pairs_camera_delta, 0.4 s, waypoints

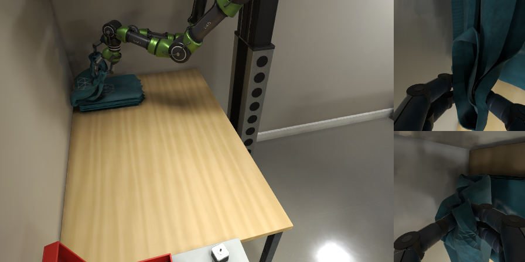R -561 -424 1561, -70 65 29, 63 38 68, 3, tips 0 -7 142, 12 14 145, -12 12 145. L -505 -302 1419, -69 66 29, 66 43 62, 3, tips 0 21 143, 12 0 145, -12 2 145. Base. Camera 1716, 1 -77 -64

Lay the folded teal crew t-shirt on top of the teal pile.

R: position x=+74 y=+45 z=+66 rotation rx=+1.2 ry=+3.2 rz=-3.9 grip=-3 thumb thumb_x=+0 thumb_y=+25 thumb_z=-16 index index_x=+0 index_y=-24 index_z=-11 middle middle_x=+0 middle_y=-22 middle_z=-11 | L: position x=+74 y=+45 z=+66 rotation rx=+1.3 ry=+3.0 rz=-3.6 grip=-3 thumb thumb_x=+0 thumb_y=-28 thumb_z=-14 index index_x=+0 index_y=+21 index_z=-13 middle middle_x=+0 middle_y=+23 middle_z=-15 | base forward=+0 left=+0 turn_left=+0.0
